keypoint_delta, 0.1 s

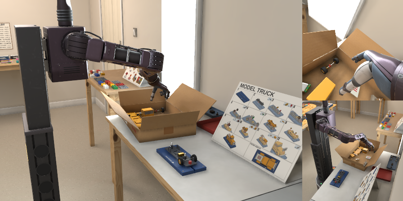R 39 457 1622, -9 98 17, 87 0 50, 81, tips 12 -9 104, 20 87 105, 5 87 105, -8 34 56, -18 32 50. Base. Camera 575, 0 28 96, 100 1 0

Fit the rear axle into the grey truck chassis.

R492522550499500517511499491t500500500i500501500m500500500r500500500l500500500 B500500500
